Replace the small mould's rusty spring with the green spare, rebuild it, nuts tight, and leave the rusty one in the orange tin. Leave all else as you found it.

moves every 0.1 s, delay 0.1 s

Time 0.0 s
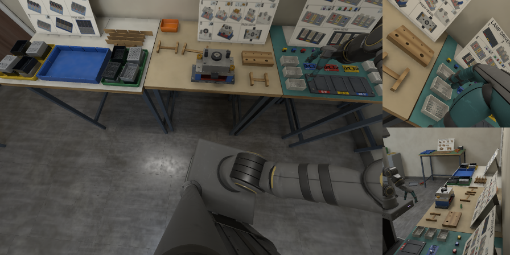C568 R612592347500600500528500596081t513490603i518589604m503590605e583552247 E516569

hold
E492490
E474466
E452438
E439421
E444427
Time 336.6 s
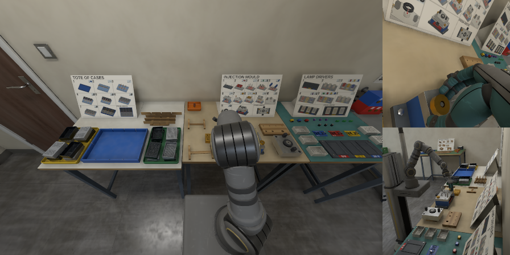C547 R559645370499600499568501573035t513515604i520562605m505563605e528552287 E500548

R501499501501469500500
R501499501500472500500
R501499500500474500500
R501499500500474500500e533499494
R501499500501474500500
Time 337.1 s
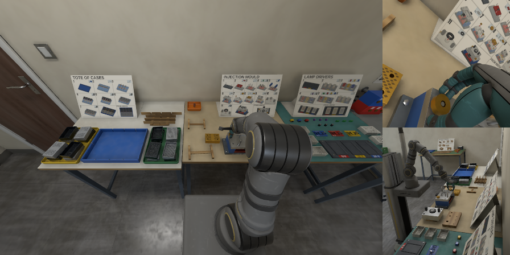C547 R559645370500600499527500596035t513515604i520562605m505563605e543550284 E500548

R500499501500473501500e530503496
R501499501500473501500
R500499502500470501500
R500499501501459501500
R501499501501448501500
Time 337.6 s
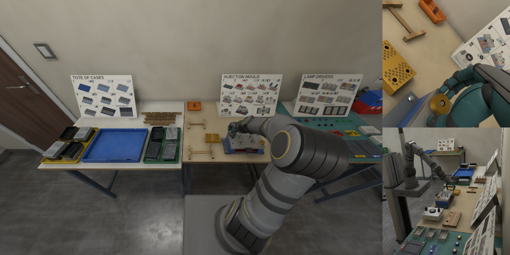C547 R559645370500600499485501599035t513515604i520562605m505563605e556552283 E500548

R502499501501449501500
R502499500501458501500t500502500i500498500m500497500
R501500500500474500500t500505500i500496500m500495500
Ri500496500
Ri500496500m500495500
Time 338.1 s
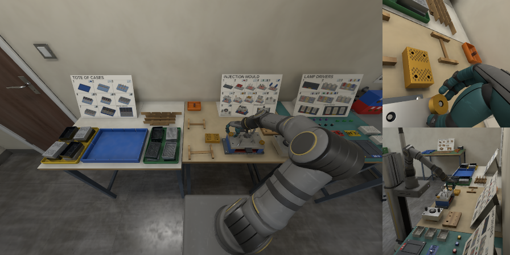C547 R559644370500600500431499572029t513518604i520560605m505559605e568558287 E500548

Rt500503500i500496500m500496500
Rt500503500i500496500
Rt500503500i500501500m500499500
Rt500499500i500499500
Rt501509498i499494499m500494498
Rt502519494i499488497m499489496
R500500500500502500500t503527490i498485495m499486494
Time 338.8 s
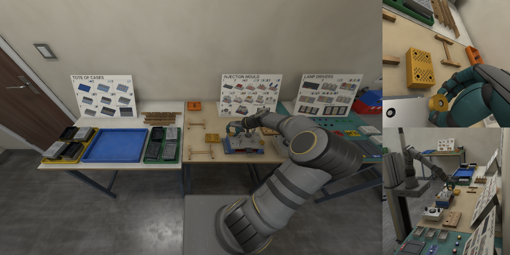C547 R559644371500600500430500572020t513522604i520556605m505555605e568558287 E500548

R500500500500511500500t502525490
R500500500500524500500t502526490i498485495m500488495
R499500500500541500500t503525491i498486496
R499501500499552500500t503523492i498487496m500489496
R499500500500549500500t504520494i498490497m500491497
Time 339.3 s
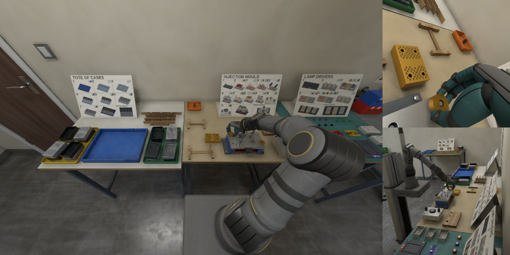C547 R559645371500600500465500594018t511523604i520555605m505553605e560553284 E500548

R500500500500540500500t504515496i499492498m500493498
R500500500500531500500t505512497i499494498m500494498
R500501500500527500500t505509498i499496499m499496498
R499501500500526500500t504506499i499497499m499497499
R499501500500527500500e467499505
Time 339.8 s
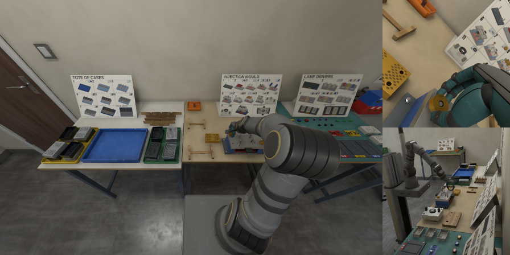C547 R559644370499600500516500599020t511522604i520555605m505554605e545550284 E500548

R499500500500527499500t505509498i499495499m500495499
R500500501499527499500t505514496i499493498m500493497
R500500501499527499500t506515496i499492498m500492497e469504507
R500500501499529499500
R500500501500540499500
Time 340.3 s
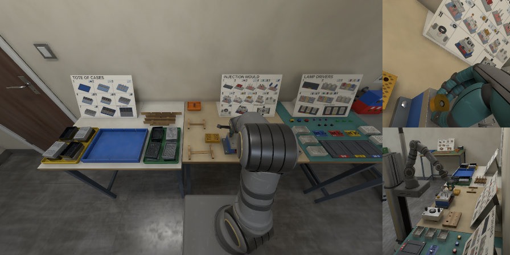C547 R559645370499600500554501584019t510523604i521555605m505555605e532551286 E500548

R500500502500553499500
R500499502500563498500t507514496
R500499502499567498500
R500499502499568499500t511513496i498494498
R499499502499567499500t512512497i498495498m500493497
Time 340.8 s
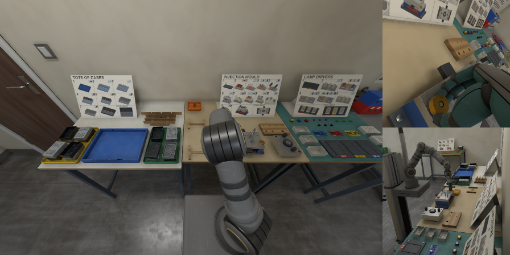C547 R559644371499600501599501511019t508522604i521554605m505554605e515561298 E500548

R499500502499567500500t511511498i498495499m500495498
R500500502499567500500t509513497m500494498
R500501502499567500500t510517496i499494499m499491497
R499501500499565500500t504513496
R498501498499555501500t499508498i499497499m499490497
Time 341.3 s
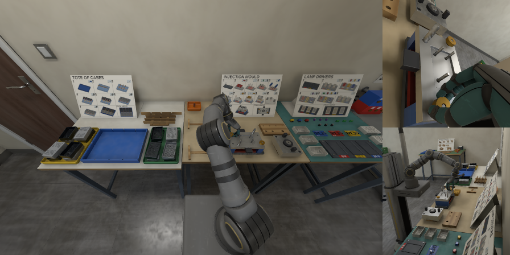C547 R560644371501600501563500422013t520528603i520551605m506557606e519580316 E500548

R496501498499543501500t496503499i499499499m499491497
R495500499499525501500t493499500i500501500m500492497
Rt495500500m500495498
R496500500500503501500t499501500m500498500
Rt501502500m499500500
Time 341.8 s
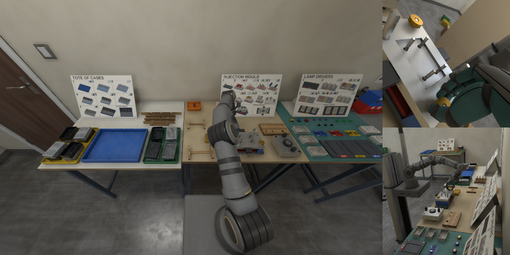C547 R560644371501600500527500404014t519528603i520552605m506557606e526586321 E500548

Rt501501500i500499500m499501500
Rt500499500i500501500m499502500
Rt499498500i499501500m500502500
Rt497493500i499506499m500505499
Rt494487501i499510500m500506499
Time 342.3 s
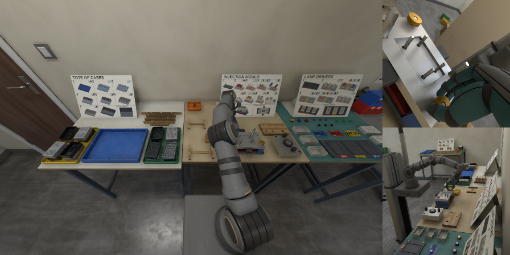C547 R559644371500600500527500404020t521526603i520556605m505561607e527586321 E500548

Rt491485501i499511500m500504499
Rt493490501i500509500
Rt496497500i500502500
Rt499501500
hold
hold
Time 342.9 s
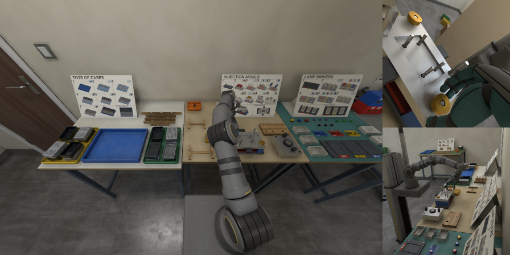C547 R559645371500600500528500404038t513514604i519565605m505565606e527586321 E500548

R500494500
R499487499500499500500
R494478495500494500500
R486472488500487500500
R471471477500474500500
R458475466500461500500
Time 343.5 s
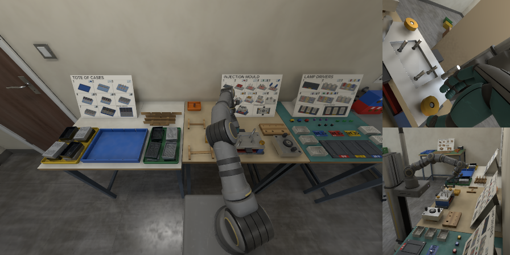C547 R556637369500600501537501407038t513514604i519565605m505565606e521578315 E500548

R448479458499452500500
R445481455499449500500
R444481455499448500500
R445482456499449500500
R450484459499453500500
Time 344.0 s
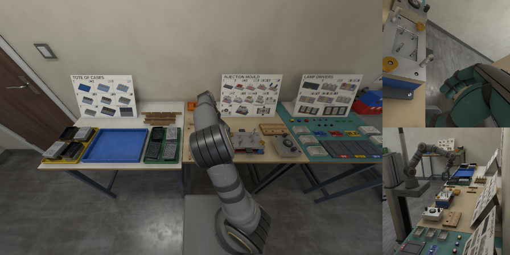C547 R533628351499600501589501454038t513514604i519565605m505565606e514554283 E500548

R458486465499459500500
R469489475500470500500
R480493484500480500500
R490496493
R496499497499496500500
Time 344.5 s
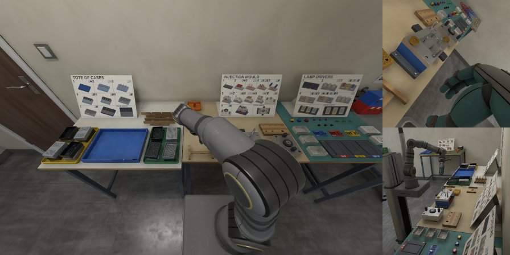C547 R517623339500600501600500503038t513514604i519565605m505565606e527547271 E500548

hold
hold
hold
hold
R501499501
B502496500
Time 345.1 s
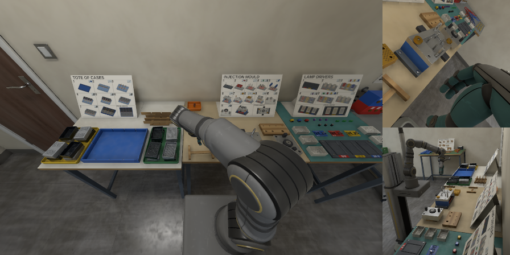C547 R517622338500600500600500505038t513514604i519565605m505565606e527547270 E500548

B509486500
B517473500
B522465500
B521466500
B514477500
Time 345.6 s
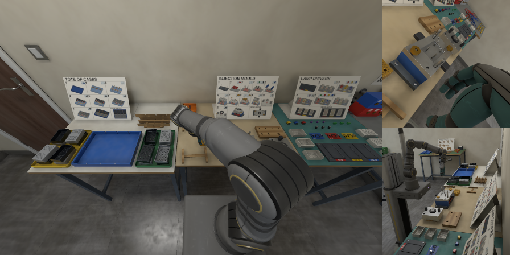C547 R517622338499600500600501505038t513514604i519565605m505565606e527547270 E500548

hold
hold
hold
hold
hold
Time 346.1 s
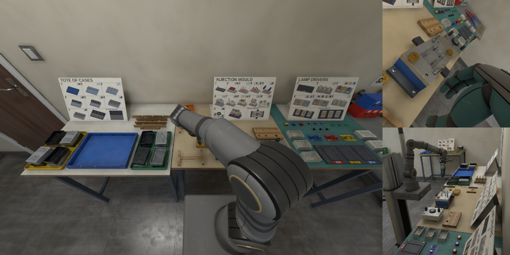C547 R517622338500600500600500505038t513514604i519565605m505565606e527547270 E500548

hold
hold
R501505500t500504500i501496500m500495499
R501512500t500505500
R500525499i500496500m500495500
R499537498t500502500i500499500m500499500
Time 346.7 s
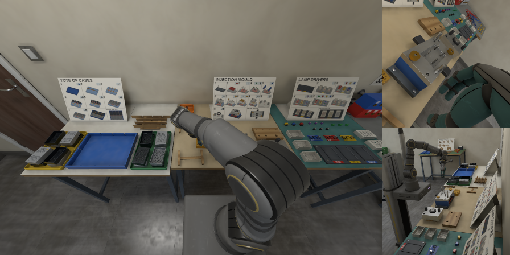C547 R517626338499600500600501505030t513518604i520561605m505560605e525548271 E500548

R499550496t501510498i499495499m500495499
R499558495t500502500i500499500m500499500
R500557496500500500500t501511497i499494499m500494498
R500550497t499496501i500501501m500501501
R500537498
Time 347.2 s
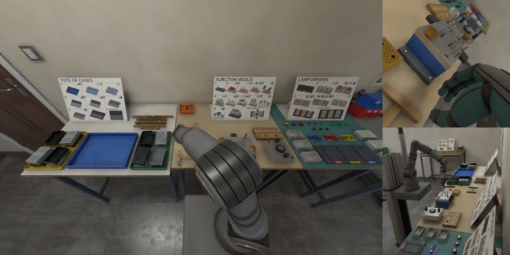C547 R516649336500600500600500505017t514526603i519557605m505556604e512553275 E500548

R500524498m500503501
R501512499
hold
hold
hold
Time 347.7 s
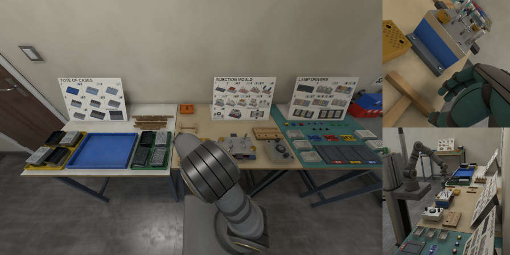C547 R516656335500600500600500505026t513520604i520559606m505559605e508556277 E500548

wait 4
R501499501
hold
hold
R501504504
R501510508
R501516509
R501519508
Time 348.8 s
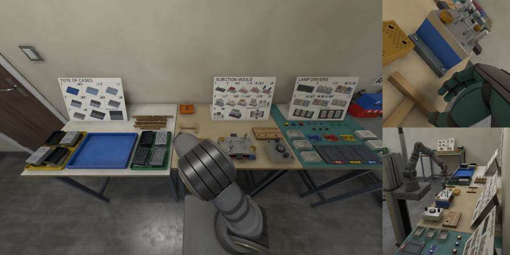C547 R516658337500600500600500505026t513520604i520559606m505559605e505558279 E500548

R501518504
R501516502
R501510501
hold
hold
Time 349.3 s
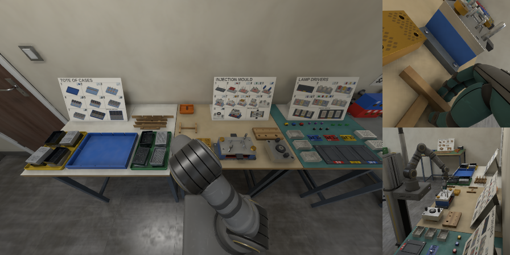C547 R516665339500600500600500505026t513520604i520559606m505559605e502561281 E500548

Rt500503500i500497500m500498500
Rt500506500i500494500m500495500
hold
Rt500505500i500494500m500495500
Rt500504500i500494500m500495500
Rt500504500i500494500m500495500
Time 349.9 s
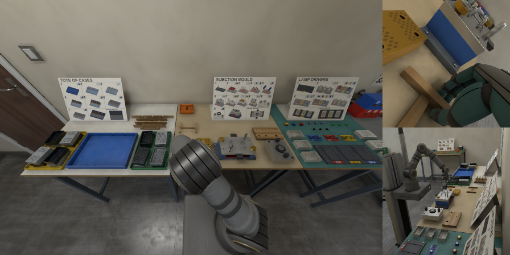C547 R516665339500600500600500505015t513526605i520552606m505553605e502561281 E500548

Rt500504500i500494500m500495500
Rt500500499i500498499m500495500
Rt500502500i500497499m500499500
R501500500t501507498i499496499m500498499
Rt501514496i499494498m500497498
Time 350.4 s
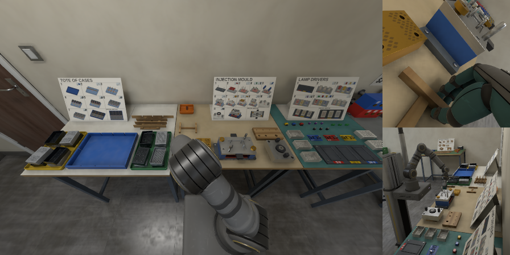C547 R516664339500600500600500505010t513526605i520548606m505548606e502561281 E500548

Rt502516494i499493497m500495497
Rt501515495i499492497
Rm499494497
hold
Ri498492497
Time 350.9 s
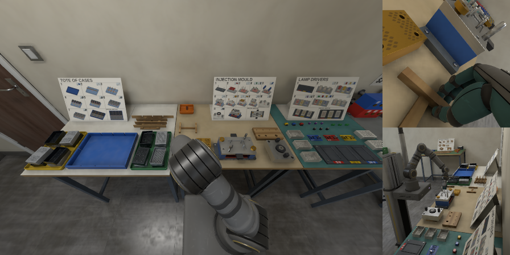C547 R516665339500600500600500505007t512529604i521548606m506549605e502561281 E500548

hold
hold
R501494500
R501486500
R501472500
R501460501
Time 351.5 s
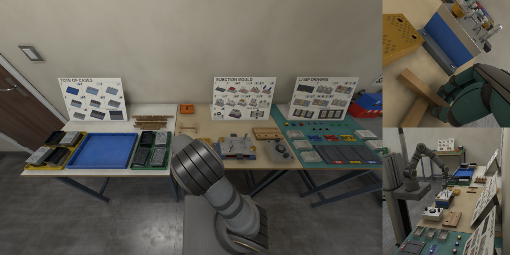C547 R516660338500600500600500505007t512528604i521548605m505549605e504559280 E500548

R501450501
R502445503t503515495
R509446512500501499500
R518452524500503499500
R529467540500504499500
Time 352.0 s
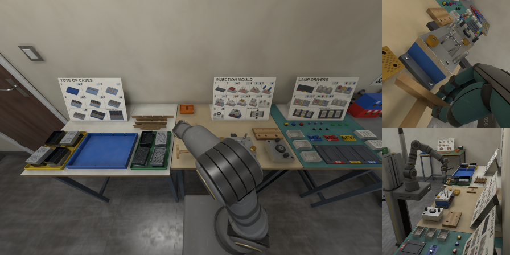C547 R520636344500600500600500503007t513528604i521548605m505549605e516551275 E500548

R537482551500505500500
R542493558500506500500
R543498561500506500500
R544499561501506500500
R544501561501506500500
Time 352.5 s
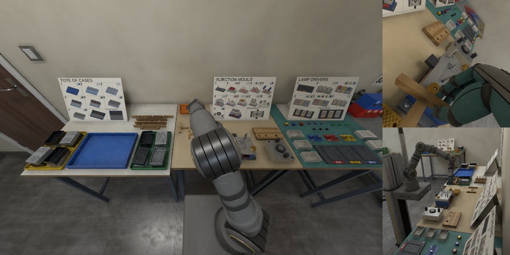C547 R535633366500600499600500495007t513528604i521548605m505549605e511559291 E500548

R543504560501506500500
R540510556501505500500
R533524545501504500500
R523538532
R513548517
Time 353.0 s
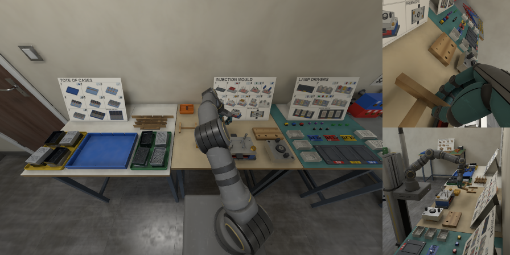C547 R551640387501600499599499487007t513528604i521548605m505549605e516576312 E500548

R506551508
R502550502
R501547500
R500537500
R501526500t502511497i498494498m500495498
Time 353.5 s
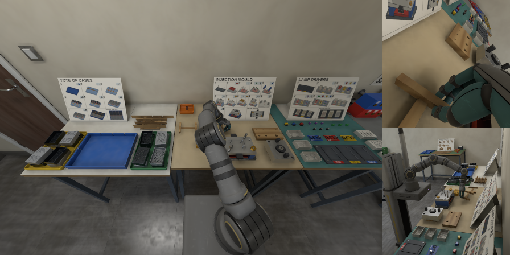C547 R552661389501600500599499487007t513528604i521548605m505549605e515586317 E500548

R500514500t501504499i499498499m500498499
R501506499500501500500t500499500i500501500m500501500
Rt500499500i501502500
Rt500498500i500502500m500502500
Rt500498500i500503500m500503500
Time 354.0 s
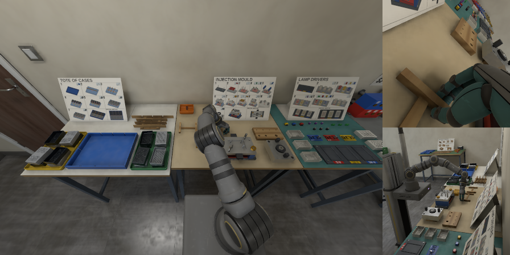C547 R552664389501600500599499487011t513526605i521549606m505550605e515588318 E500548

Rt500494500i500507500m500506500
Rt500493500i500509500m500507500
Rt500495500m500506500
hold
hold
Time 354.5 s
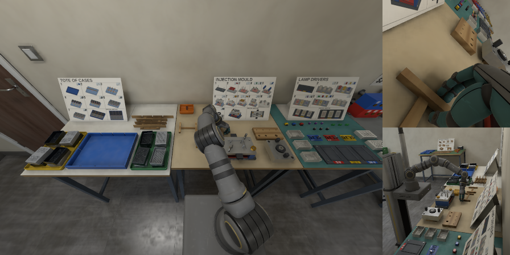C547 R552664389501600500599499487026t513520605i520559605m505558605e515588318 E500548

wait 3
R500494500
R500487500500499500500
R498475498500493500500
R495466496500485500500
R488461492500471501500
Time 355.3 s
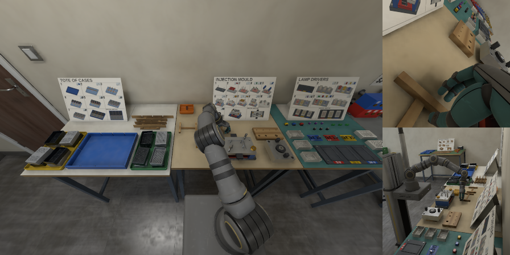C547 R552659389501600500600499491027t513520605i520559605m505559605e514582315 E500548

R484462488500459500500
R480463485500451500500
R479464484500448500500
R478464485499447500500
R478464485499447500500
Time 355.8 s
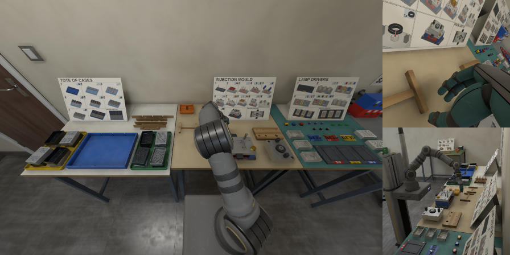C547 R544642384500600501585500553027t513520605i520559605m505559605e517559295 E500548

R478464485500447500500
R480464485500449501500
R482467487500453501500
R484470489500459500500
R488478493500470500500
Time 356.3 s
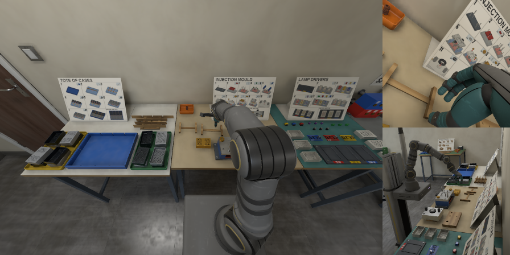C547 R534627378500600500523500597027t513520605i520559605m505559605e534548279 E500548

R492485495500480501500
R496492498499490501500
hold
hold
hold
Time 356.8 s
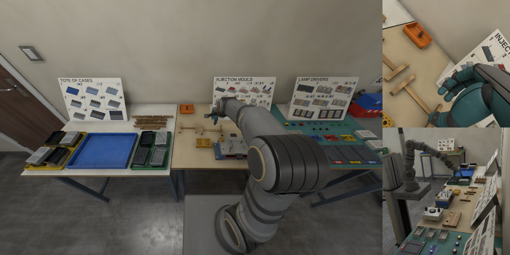C547 R531622376500600500499500600027t513520605i520559605m505559605e536547276 E500548

hold
hold
R501501501
R501501500
hold
R501500500
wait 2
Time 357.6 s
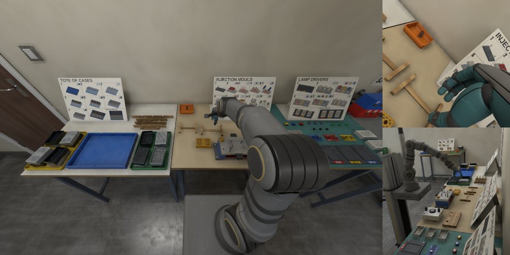C547 R532623376500600500500500600027t513520605i520559605m505559605e536547276 E500548

B498504500
B491514500
B483526500
B479532500
B481529500
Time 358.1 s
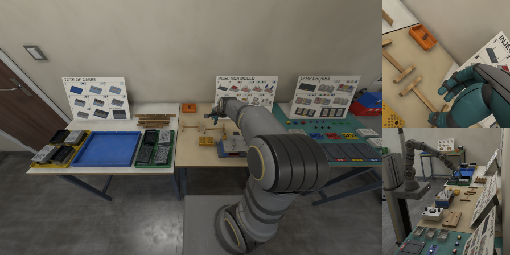C547 R532622376500600500500500600027t513520605i520559605m505559605e537547277 E500548

B489517500
hold
hold
hold
hold
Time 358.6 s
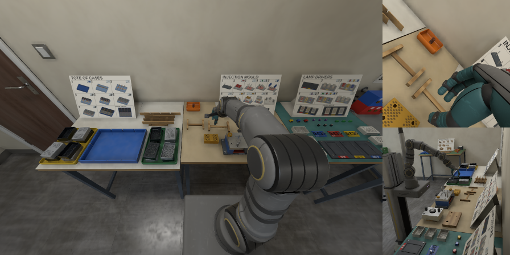C547 R532623376500600500500500600027t513520605i520559605m505559605e536547276 E500548

hold
hold
R501506500
R501513500t500494500i500505500m500506500
R502522500t500489500i500511500m500512500
R502529500500501500500t500484500i500516500m500516500
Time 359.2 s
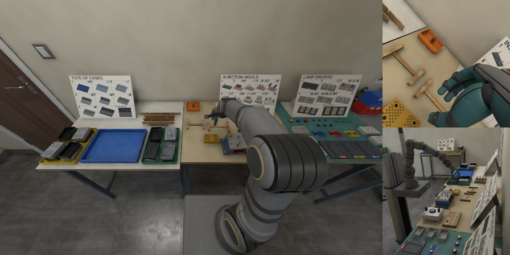C547 R532625376500600500500500600031t512517605i520561606m505561605e536548278 E500548

R502534499t500482500i500518500m500518500
R502535499500501500500t500486500m500513500
R502535499500501500500
R502535500
R502535499500501500500
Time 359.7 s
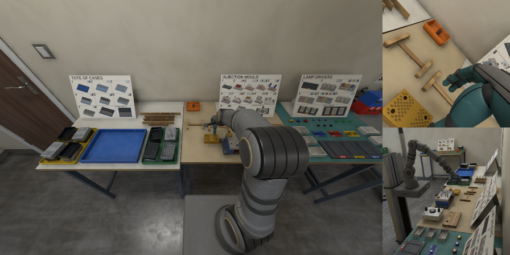C547 R532640375500600500501500600071t512497605i520581606m505581605e534550285 E500548

R502534499
R502529499500501500500
R501522500
R501512500
hold
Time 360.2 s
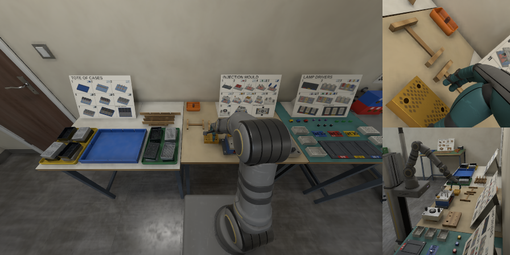C547 R533653375500600500502500600072t512497605i520581606m505581605e534553291 E500548

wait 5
R500499501
hold
hold
R500500500
hold
R500501500
R499505502
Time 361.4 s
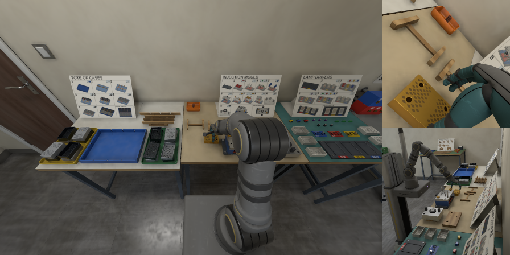C547 R533653375500600500502500600072t512497605i520581606m505581605e534553292 E500548

R497511503
R496518503
R496521502
R498520501
R500516501
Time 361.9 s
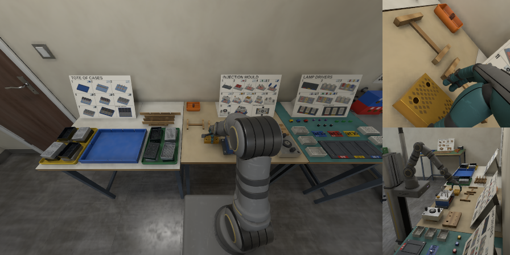C547 R531659376500600500502500600072t512497605i520581606m505581605e534556297 E500548

R501510500
R501505500
hold
Rt500501500i500498500m500497500
Rt500507500i500493500m500492500
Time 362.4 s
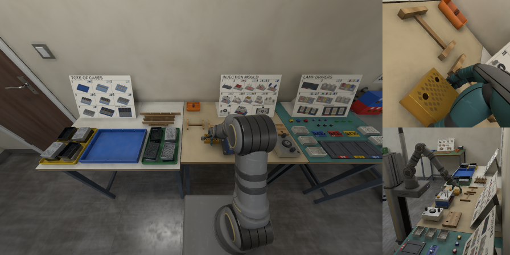C547 R531663376500600500502500600072t512497605i520581606m505581605e534557298 E500548

Rt500511500i500489500m500488500
Ri500489500m500488500
Rt500509500i500490500m500489500
Rt500501500i499500500m500499500
Rt501511500i499498500m500497499
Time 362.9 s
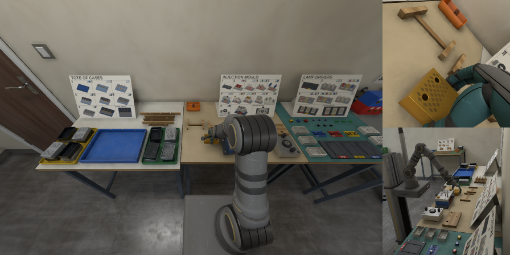C547 R531663376500600500502500600053t512504605i521570606m505570606e534557298 E500548

Rt501520498i499494499m500493498
Rt501523498i499491499m500490498
Rt501523497i499489499m500488498
Ri499488499m500487498
hold
Rt501523497
hold
R500498500
R500495500
R500489500
R501478500
